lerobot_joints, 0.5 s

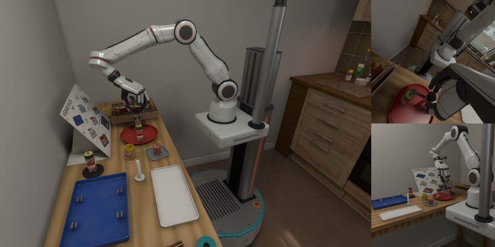R joints 15 32 81 -48 131 132, 519 -144 1021, 0 0 -100, -97 25 0, 39, tips 21 36 177, 34 97 178, 9 97 178, -14 58 92, -30 56 83. Torso joints 535. Base. Camera 679 871 1481, -36 -80 -48, -91 41 0
{"j1.pos": 14.9, "j2.pos": 31.7, "j3.pos": 81.1, "j4.pos": -48.0, "j5.pos": 131.3, "j6.pos": 131.9, "grip.pos": 29, "thumb_x.pos": 20.9, "thumb_y.pos": 36.4, "thumb_z.pos": 176.6, "index_x.pos": 33.8, "index_y.pos": 96.9, "index_z.pos": 177.8, "middle_x.pos": 9.0, "middle_y.pos": 96.9, "middle_z.pos": 178.1, "ring_x.pos": -13.8, "ring_y.pos": 58.2, "ring_z.pos": 91.8, "little_x.pos": -30.2, "little_y.pos": 55.9, "little_z.pos": 83.0, "t1.pos": 535.1, "forward.pos": 0.0, "left.pos": 0.0, "turn_left.pos": 0.0}

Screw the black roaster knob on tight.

{"j1.pos": 14.8, "j2.pos": 30.3, "j3.pos": 80.6, "j4.pos": -50.5, "j5.pos": 134.6, "j6.pos": 129.7, "grip.pos": 33, "thumb_x.pos": 20.9, "thumb_y.pos": 33.4, "thumb_z.pos": 176.6, "index_x.pos": 33.8, "index_y.pos": 99.9, "index_z.pos": 177.8, "middle_x.pos": 9.0, "middle_y.pos": 99.9, "middle_z.pos": 178.1, "ring_x.pos": -13.8, "ring_y.pos": 57.2, "ring_z.pos": 93.8, "little_x.pos": -29.7, "little_y.pos": 55.9, "little_z.pos": 83.8, "t1.pos": 535.2, "forward.pos": 0.0, "left.pos": 0.0, "turn_left.pos": 0.0}
